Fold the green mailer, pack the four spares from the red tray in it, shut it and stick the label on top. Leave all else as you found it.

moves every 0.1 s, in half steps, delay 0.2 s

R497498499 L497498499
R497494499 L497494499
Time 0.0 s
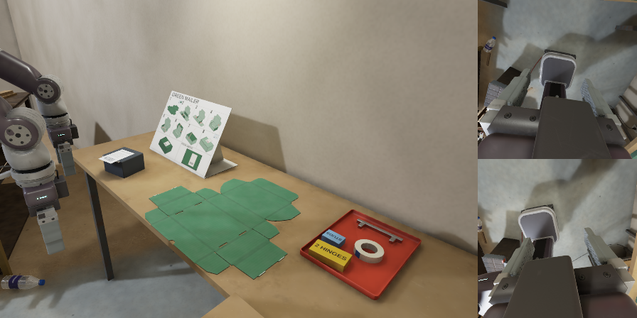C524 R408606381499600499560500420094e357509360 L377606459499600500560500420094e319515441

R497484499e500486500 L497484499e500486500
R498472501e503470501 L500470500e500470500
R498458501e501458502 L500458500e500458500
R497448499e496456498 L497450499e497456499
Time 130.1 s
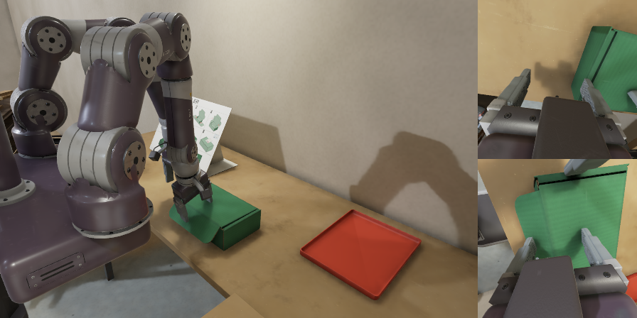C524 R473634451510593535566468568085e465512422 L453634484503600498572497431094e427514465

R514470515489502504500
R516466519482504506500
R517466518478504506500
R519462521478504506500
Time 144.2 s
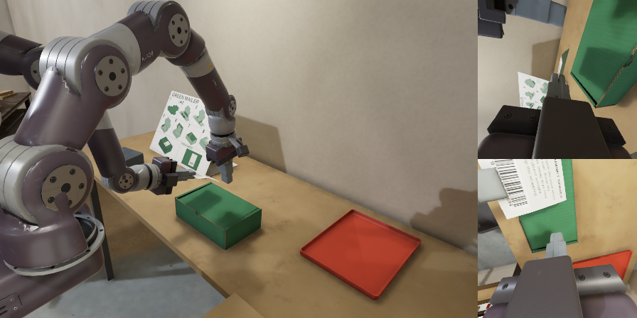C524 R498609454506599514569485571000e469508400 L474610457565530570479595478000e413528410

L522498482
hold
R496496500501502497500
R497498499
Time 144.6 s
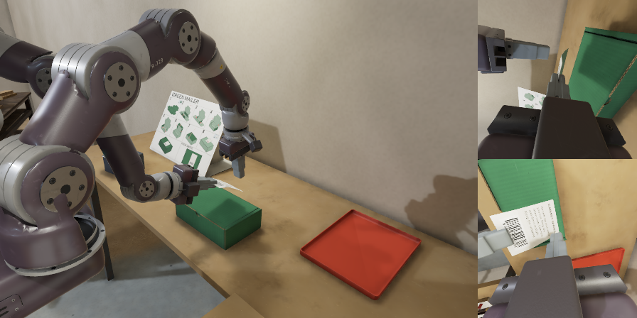C524 R504607457507599515569484571000e471509401 L486610449567531568478595478000e416530406

hold
hold
hold
L496498500
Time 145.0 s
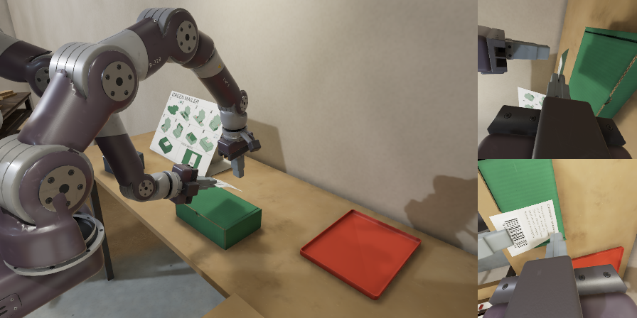C524 R504607457508599515570484570000e471509401 L486610449567531567478595478000e416530407

R498496501 L495498503
L497498502
R497498499
hold
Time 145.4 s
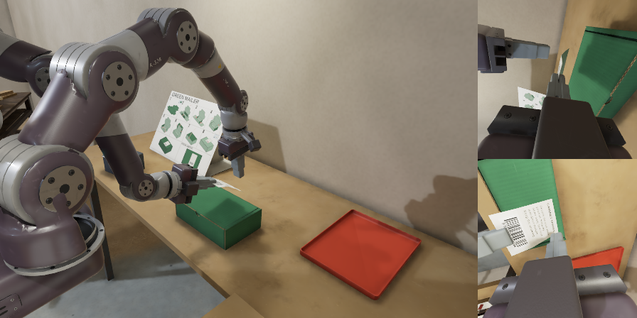C524 R504607457508599515570484570000e471509401 L485610449567531567478595478000e416530407

R497498499
R495510503 L496518498
R488530507500498500500 L492554495500498500500
R482546513 L490574494
R480552514 L492572495
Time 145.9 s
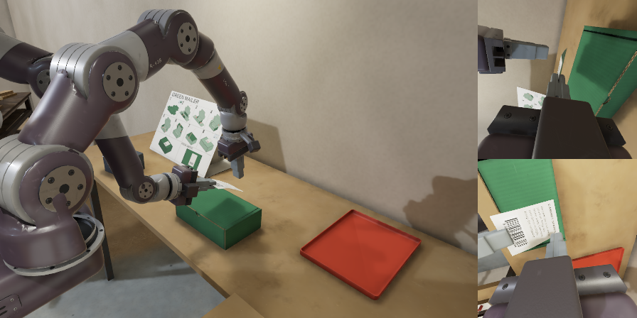C524 R503610458508599515569484570000e471511402 L485615449567531568478595478000e418534407

R480550514 L494560494499500498500
R481550511502498499500 L494550494
R485550509 L495534496
R490550503 L496516498
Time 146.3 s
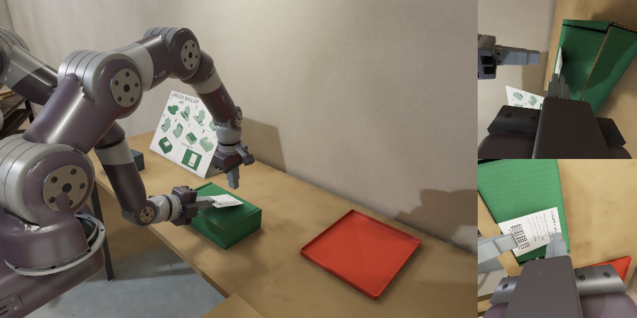C524 R500621461508599515569484571000e470519406 L484628448566531568479595478000e421546406

R496544500
R497532499
R497520499
R499514498
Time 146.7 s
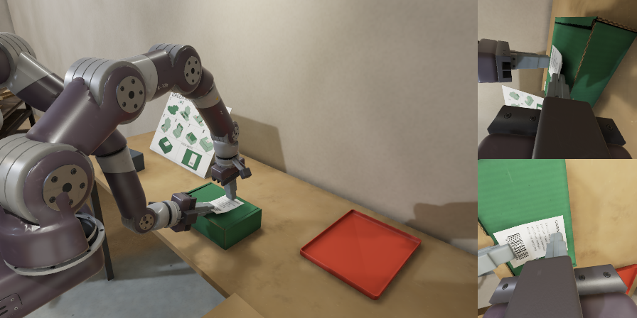C524 R499631462508599515568483571000e471526409 L484631448566531568479595478000e421548406

R499510498
L497500499500500500500
hold
hold
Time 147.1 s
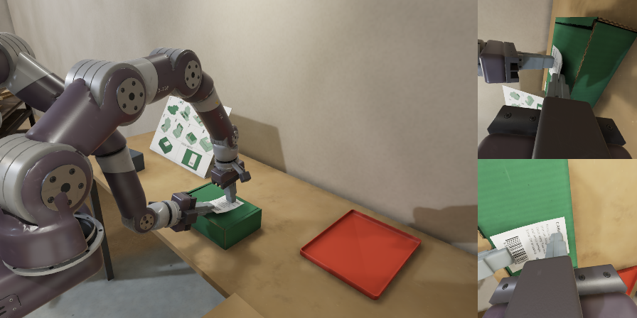C524 R499632462508598516568483571000e471527409 L484631448566531568479595478000e421548406

hold
L497496499500500500510
L496494498
R499506498 L487490487
L475486473
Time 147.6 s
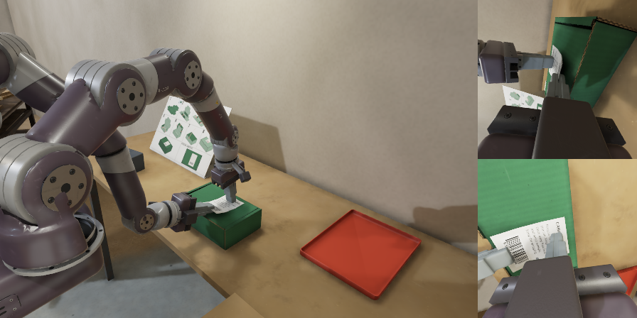C524 R499632462508598515568483571000e471527409 L484630448566530568478595478010e421548406

L464486463
L458490457500500500496
L463510461
L472534472499500498495
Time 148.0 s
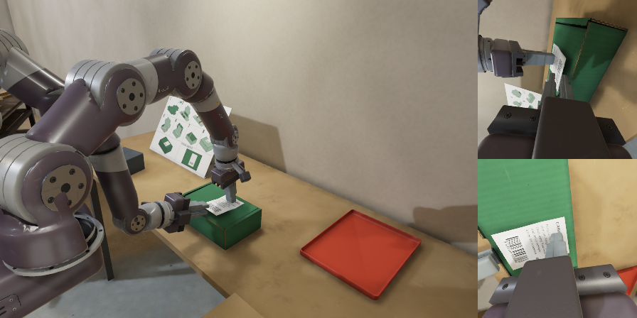C524 R499632462508598515568483571000e471527409 L478628442566531568478595478010e419544401

L491552493
L511554510500500500500
L517538520
R496506498 L516518519
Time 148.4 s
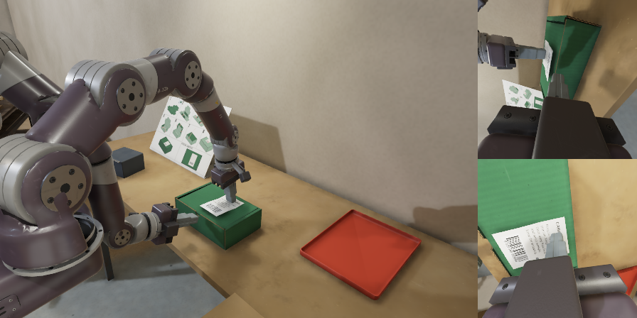C524 R499632462508598516568483571000e471527409 L474636438566530568479595478000e420552399

R489506490 L512504512
R481508479
R470508469499500503500
R467510464
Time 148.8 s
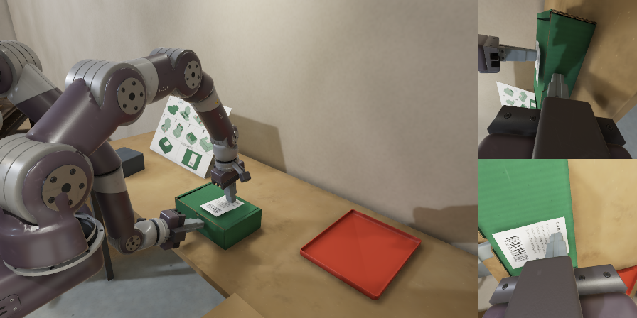C524 R498631462509598516568482571000e470525409 L477640441566531568479595478000e421555401

R468510466
R468510466
R469510467
R469510467
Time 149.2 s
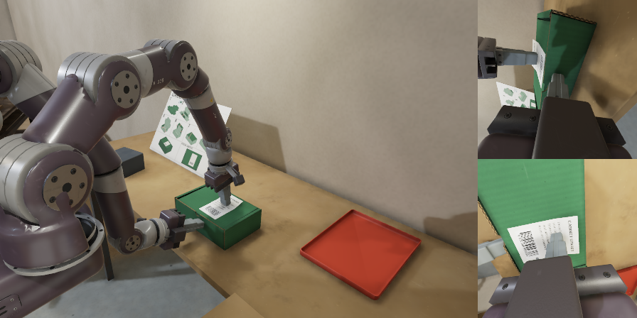C524 R493632456509598517568482571000e468521407 L477640441566531568478595478000e421555401

R468510466
R467510464
R467510464
R471508466
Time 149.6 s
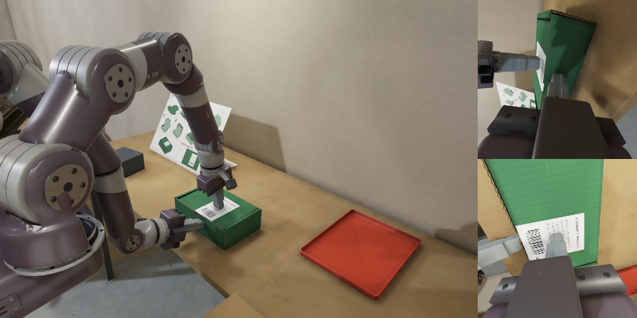C524 R488632451509598517568481571000e466518406 L477640441566531568478595478000e421555401

R478508476
R486508485
R491508489498500504500
R492508491
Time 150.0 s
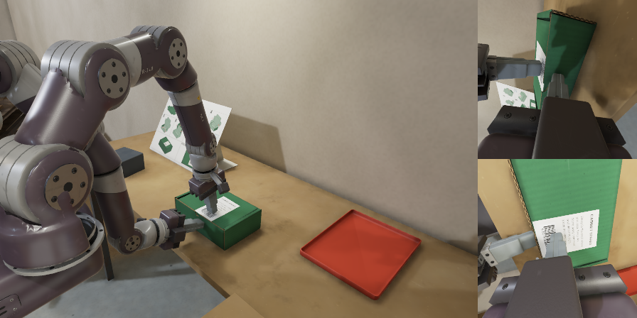C524 R485632447509598517568482571000e465517405 L477640441566531568478595478000e421555401

hold
hold
R487508487
R482508481
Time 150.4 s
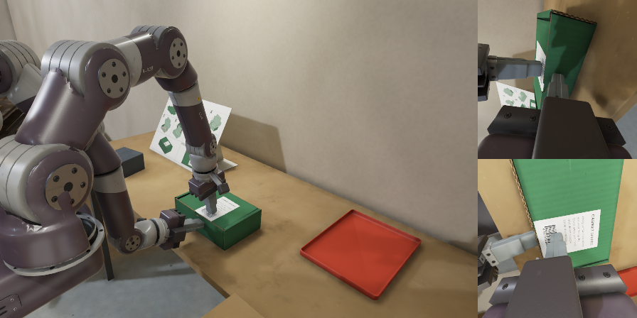C524 R485632447508598517568482571000e465517405 L477640441566531568478595478000e421555401

R476510475
R478512476
R484512481
hold
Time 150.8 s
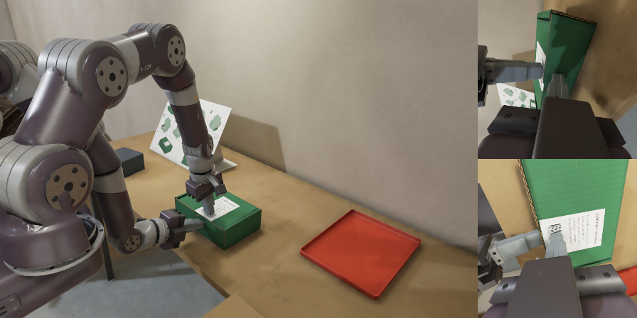C524 R482632445508598518568481571000e464515404 L477640441566531568478595478000e421555401

hold
R490510487
R490506487497502502510 L500496500502500499510
R494486482497502502508 L492494491502500499508
R502464476497500502533 L488486484501500497523
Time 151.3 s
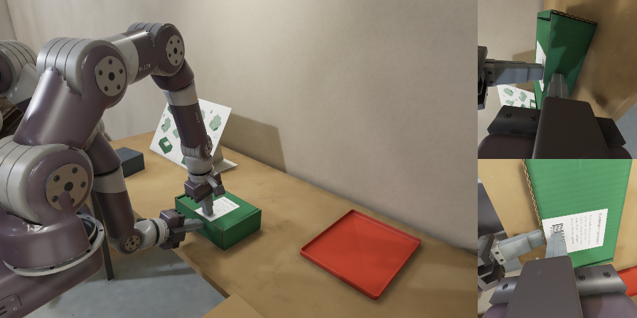C524 R482632445508598518568481571000e464515404 L476640441566531568478595478001e421555401

R517446466e501476483 L483482482e486482488
R529446450498500501540 L485474486500500500540
R536448443498502501525 L488470488500500500526
R538452442500500500537 L489470490500500500527
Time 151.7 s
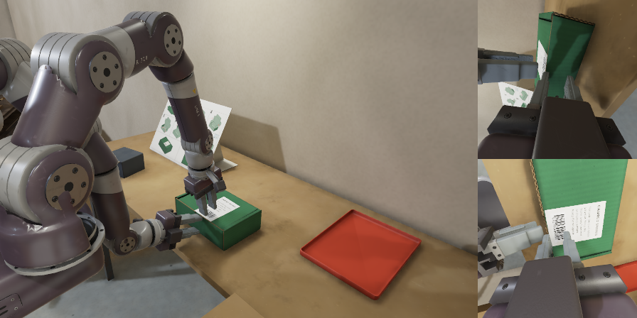C524 R484625439508598516568483571046e465507398 L474637438567530568479595478046e419552399

R538452442500500500500 L490470492
R534454445 L491472493
R521470464 L492482495
R506488487 L496492498
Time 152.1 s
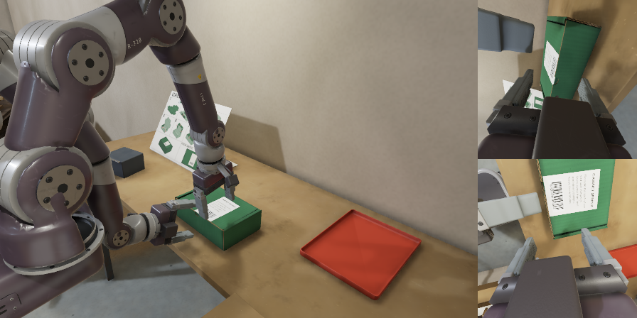C524 R492615427507598517568483571084e468498387 L472631436567531568478595478085e417546398

L498498501
hold
hold
hold
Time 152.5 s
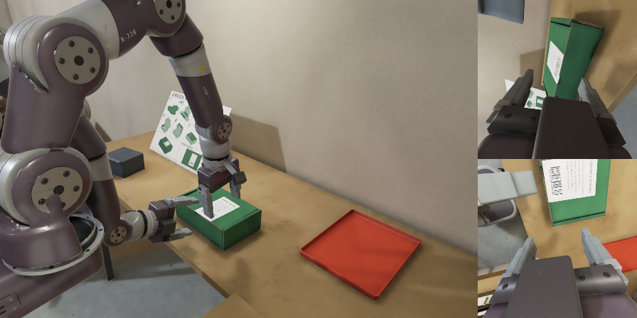C524 R494613424507598516568483571084e468497386 L472630436567531568479595478085e417545397

L498498497
hold
hold
L497498499
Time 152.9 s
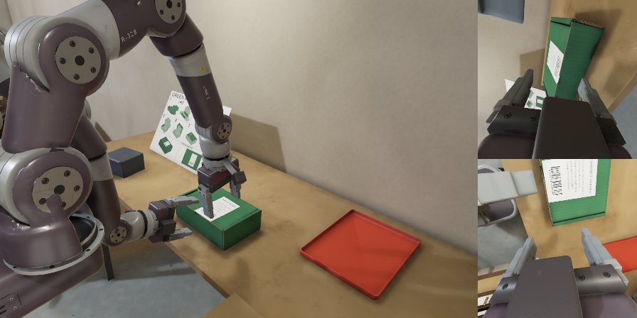C524 R494613424507598516568483571084e468497386 L472630436567530568479595478085e417545397

hold
hold
hold
hold
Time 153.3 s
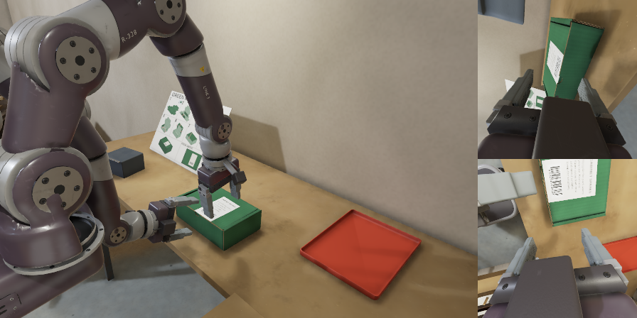C524 R494613424507598516568484571084e468497386 L472630436567530568479595478085e417545397

hold
hold
hold
hold
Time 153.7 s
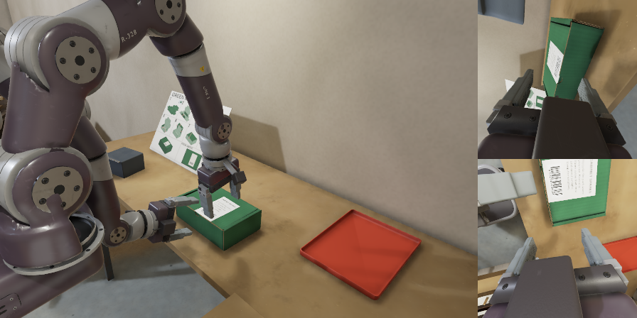C524 R494613424507598516568484571084e468497386 L472630436567530568479595478085e417545397

done
